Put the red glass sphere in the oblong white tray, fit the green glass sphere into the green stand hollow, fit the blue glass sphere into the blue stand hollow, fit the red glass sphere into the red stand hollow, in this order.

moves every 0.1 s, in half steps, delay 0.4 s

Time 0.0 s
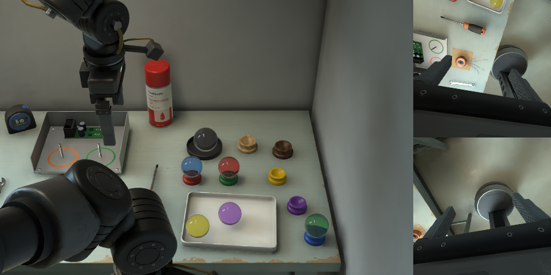C540 R479681360500600500500500400110e439585310 L454668462500600500500500400110e395585479

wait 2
L501498506499498498500
L502496514498496496500
L500494526499494492500
L501494537498492490500
L501494548497490488500e461516521
L501496556496486486500e456520524
L500498564495486483500e450530531
L497502569495484483500e447538534
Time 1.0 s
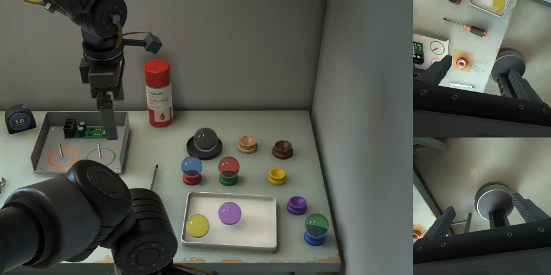C540 R479681360500600500500500400110e439585311 L455667467505600499504498400110e391587482

L495508574494484481500e448546536
L493516578494482481500
L493526578492482482500
L495538574493484484500
L500548570491486484500
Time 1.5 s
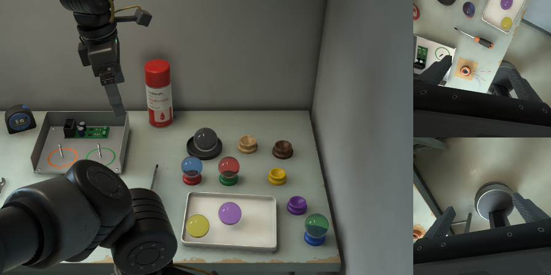C540 R479681360500600500500500400110e439585310 L455667484520598495516491402110e378596490

L505556561492488486500e479586531
L512566552493490488500e489592529
L520572539493494490500e504590524
L528576529494496492500e515586520
L539576518495498493500e529586516
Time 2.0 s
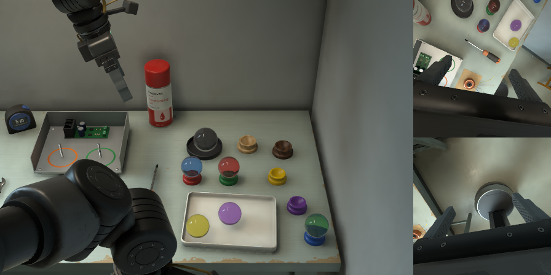C540 R479681360500600500500500400110e439585310 L454678503536593490527479406110e369616499

L549574507498502495500e542582512
L559568496500506496500e553570505
L566560486503510497500e559560500
L568550481505510498500e565550498
L571538478508512499500e569538494
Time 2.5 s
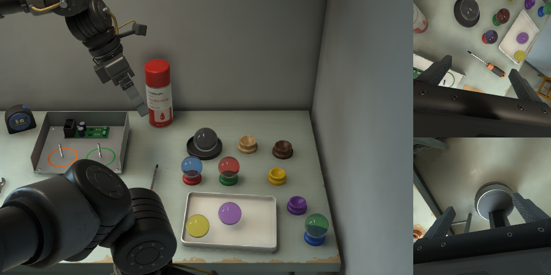C540 R479681360500600500500500400110e439585310 L463697510543589485528472408110e374638504

L573526477511514500500e571520488
L573514477513514499500e573508488
L569504478515512500500e569504483
L564496481515512500500e564496483
L559490485517512499500e558486483
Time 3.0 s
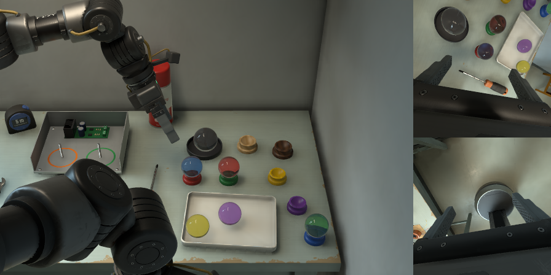C540 R479681360500600500500500400110e439585311 L481710505543589485517476404110e392650502

L552482490517512499500e551484482
L544480491515510500500e545484483
L538480492513508499500e535484485
L533480494513506499500
L525482498511504500500
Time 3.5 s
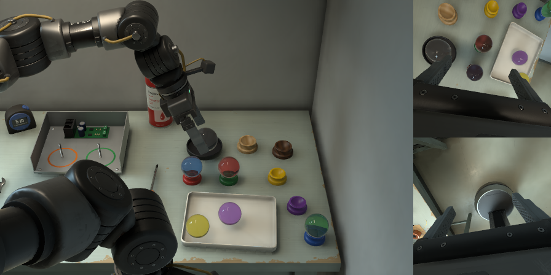C540 R479681360500600500500500400110e439585311 L497709500542591493506490401110e409648497

L515486500508502499500
L508492499
hold
hold
L500500500
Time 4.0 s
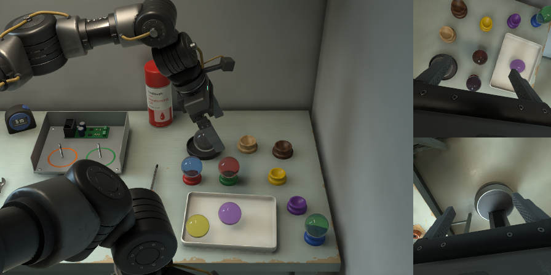C540 R479681360500600500500500400110e439585311 L505704499542591500501499400110e416645494

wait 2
L504522500500502500464
L509546500
L513570501
L518580501
L519584498e519526489
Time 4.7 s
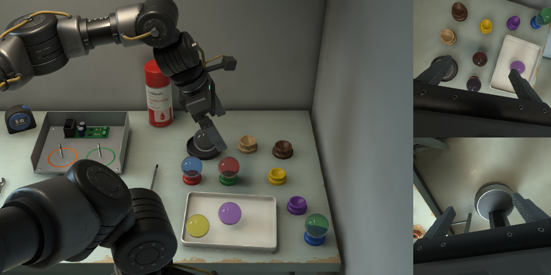C540 R479681360500600500500500400110e439585310 L506705499543590500500500400110e416646494

L517580499e523528488
L513566499
L509552500
L507536501
L504522500
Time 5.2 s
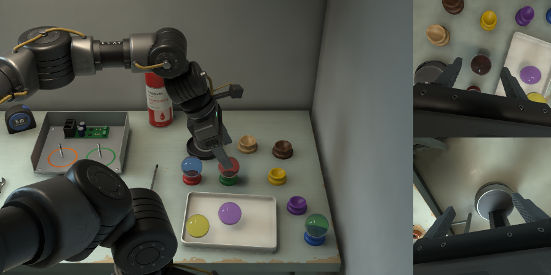C540 R479681360500600500500500400110e439585310 L510726499542591500499500400074e421653491

L502510499
hold
hold
L500500500500500500460
L500500500500500500460
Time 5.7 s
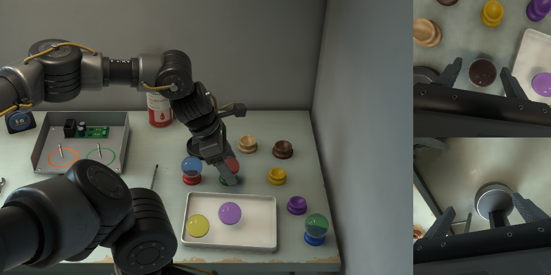C540 R479681360500600500500500400110e439585310 L512735499542591500499500400074e423658489

L499500498500500500460
L499498498500500500460
L500498500500500500460
L500498500500500500490
L500496500500500500490
L500486500500500500490
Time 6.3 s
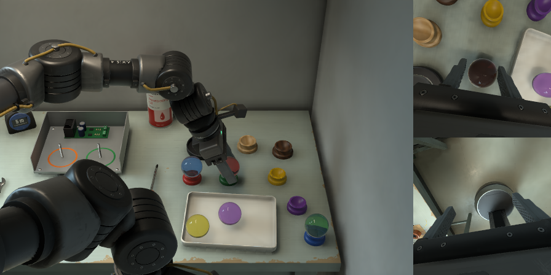C540 R479681360500600500500500400110e439585311 L512735499542591500500500400049e423658489

L500470500
L499448498
L499432498
L499432498
L499446498
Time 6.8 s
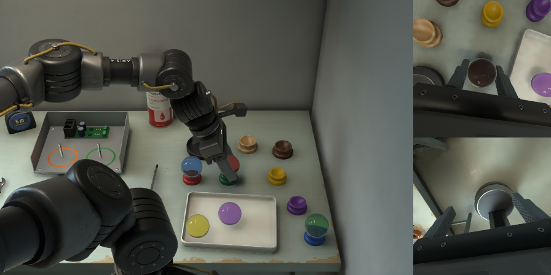C540 R479681360500600500500500400110e439585311 L512732499542591500499500400049e423657489

L501468497
hold
hold
hold
hold
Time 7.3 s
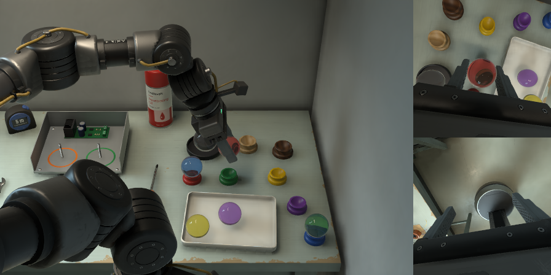C540 R479681360500600500500500400110e439585311 L512718499542591500500500400049e422651491

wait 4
L509496472
L521496443
L534494418
L539496404e537498475
L542496396e547494468
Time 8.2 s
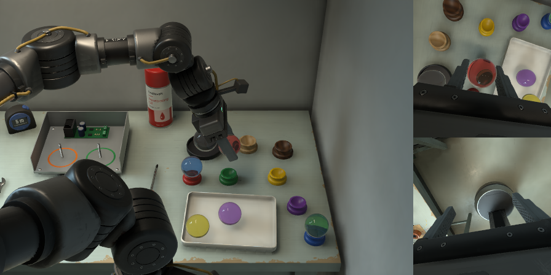C540 R479681360500600500500500400110e439585311 L512718497542591499500500400049e423651490

L541502399500498500500
L537522405
L533546416
L523566442
L512576468
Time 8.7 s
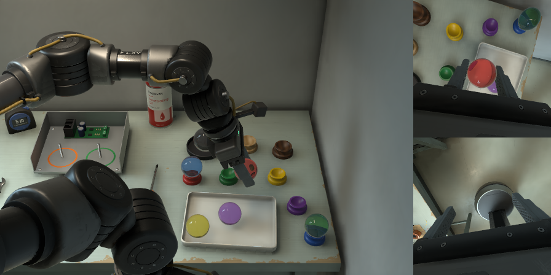C540 R479681360500600500500500400110e439585311 L522718473542591500500500400049e433651483

L504566489
L499546498
L498526501
L499514498
L497506499
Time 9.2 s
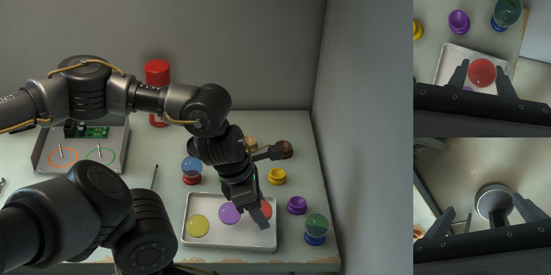C540 R479681360500600500500500400110e439585311 L527734460542591500500500400049e440660475

hold
L498502501
hold
hold
L500504500503500501525
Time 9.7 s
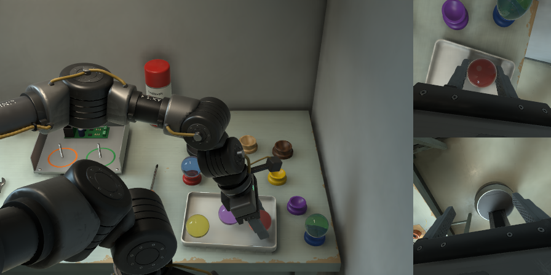C540 R479681360500600500500500400110e439585310 L527738460543591500500500400049e440662475

hold
L500502500500500500500
hold
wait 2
L500486500
L500466500
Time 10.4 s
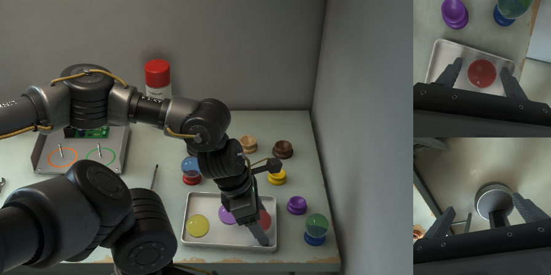C540 R479681360500600500500500400110e439585310 L527738460542591501501500400074e440662475

L505442498499500498500
L514424496500500496500
L534422492500500491500e511460495
L560438487501500487500
L580462482502502484500
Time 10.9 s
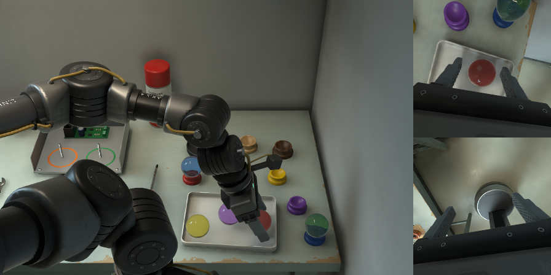C540 R479681360500600500500500400110e439585311 L527734460543591500500500400074e440659476

L588486481501502482500
L579502485500500485500
L564506487500500491500
L542504492502500495500
L520502496
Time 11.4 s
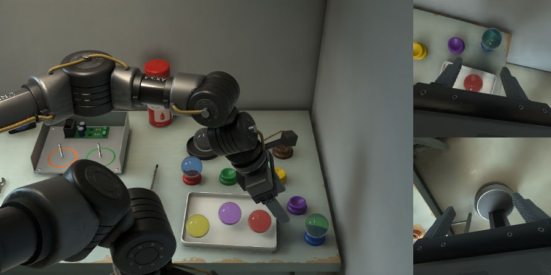C540 R479681360500600500500500400110e439586310 L541719457552586500499501400074e447654469

hold
hold
hold
hold
hold
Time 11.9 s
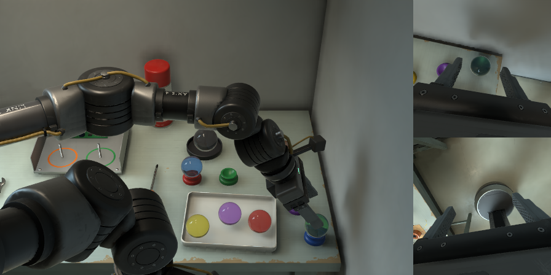C540 R479681360500600500500500400110e439586310 L553720454557582500499501400074e452655461

hold
L500500500
hold
hold
hold
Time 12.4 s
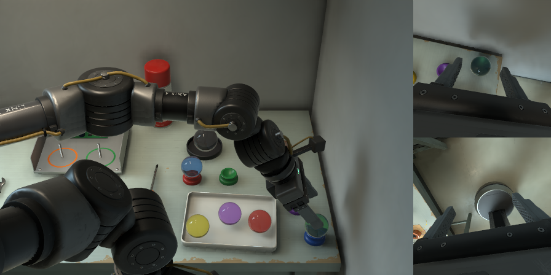C540 R479681360500600500500500400110e439586310 L553720454557582501500501400074e452656461

L505524498
L510546498
L513558499
L513552501
L511538500
L508524499
L504512500
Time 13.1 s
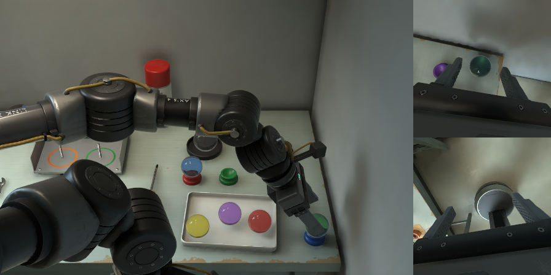C540 R479681360500600500500500400110e439586310 L554726454557582500499501400074e454660457

hold
hold
L500498500500500500460
L500498500500500500460
L500498500500500500460
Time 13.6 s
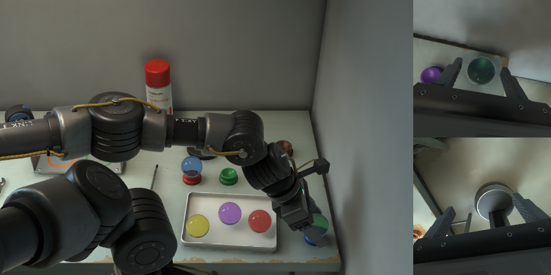C540 R479681360500600500500500400110e439586310 L556734454557582500499501400074e456663452

L500500500500500500460
L499500498500500500460
L499500498499500498490
L500498500500500500490
L500488500500498500490
L500472500
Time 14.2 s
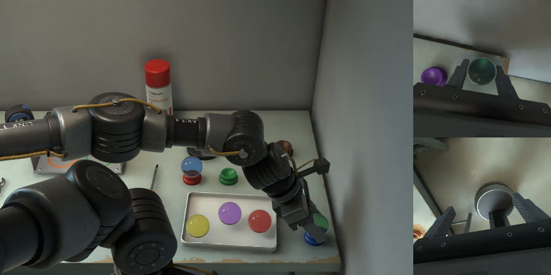C540 R479681360500600500500500400110e439586310 L556734454557582500499501400049e456663452

L500448500
L498432501
L499432498e499456512
L499446498
L499468498
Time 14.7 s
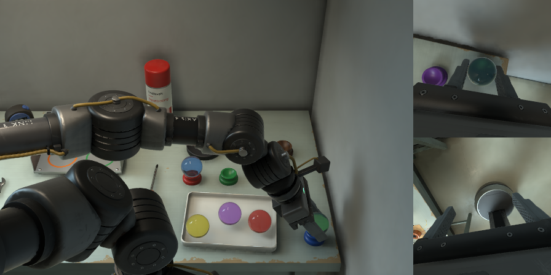C540 R479681360500600500500500400110e439586310 L556730454557582501500501400049e456660454

hold
hold
hold
hold
hold
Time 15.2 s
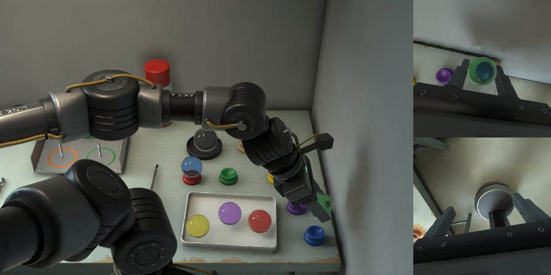C540 R479681360500600500500500400110e439585311 L556717454557582501500501400049e455654456

hold
hold
L500496500
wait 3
L479498518
L458498538501500502500
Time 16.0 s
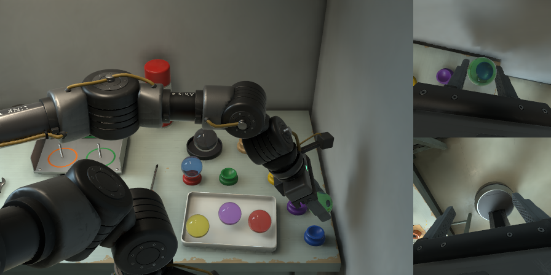C540 R479681360500600500500500400110e439585311 L556717454557582501500501400049e455653456

L440498561500502504500
L430496570499502507500
L424498575498500510500
L421498574498500510500
L421498574500500509500
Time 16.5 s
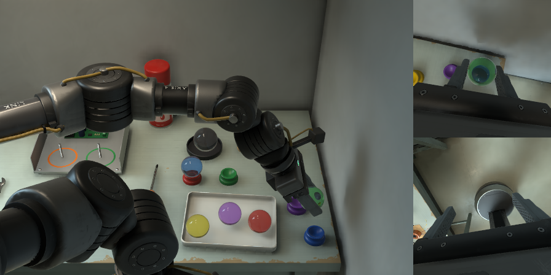C540 R479681360500600500500500400110e439585310 L549717461556583501500501400049e449654465

L424498575500500511500
L424498575500500511500
L426502574500500509500
L427520572500500509500e448496536
L433538562500500509500e457502527
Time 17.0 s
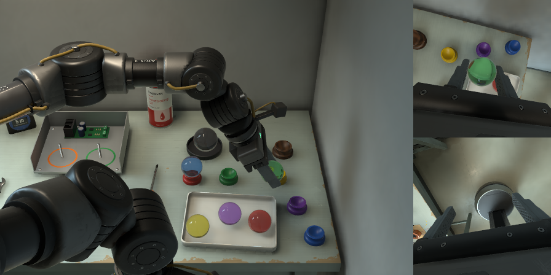C540 R479681360500600500500500400110e439585310 L530717481549587500500501400049e435652481

L454556544
L474566525
L491556508
L497538503500500500500
L500522500
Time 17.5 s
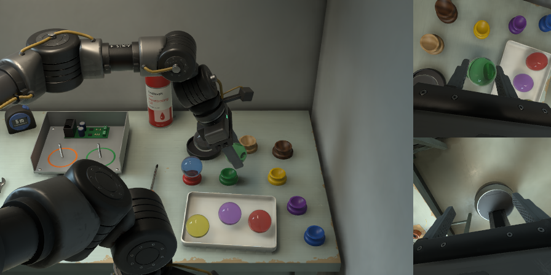C540 R479681360500600500500500400110e439585310 L513724498543590500500500400049e423653490

L497514499
hold
hold
hold
L500506500501500502525
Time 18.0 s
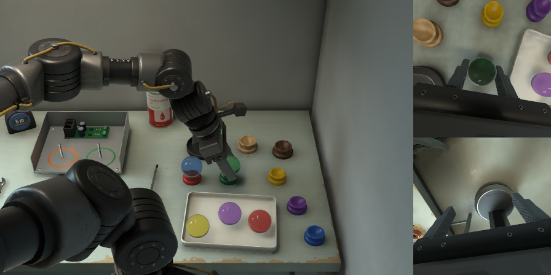C540 R479681360500600500500500400110e439585310 L512734499543590500500500400049e423657489

hold
hold
hold
hold
L500496500
L500482500
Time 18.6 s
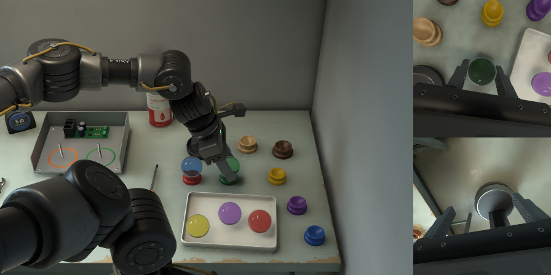C540 R479681360500600500500500400110e439585311 L511735499542591500500500400060e423658489

L500456500
L487434499
L462424499
L434436498
L409466501498500501500
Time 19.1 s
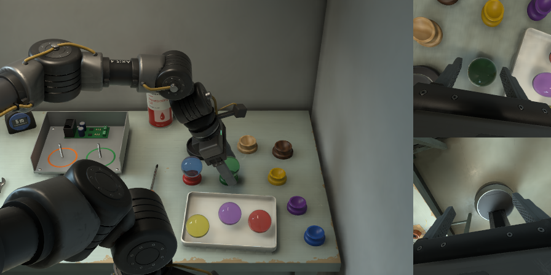C540 R479681360500600500500500400110e439585310 L512733499542591500500500400074e423656490

L404492501
L418504501
L445506498
hold
hold
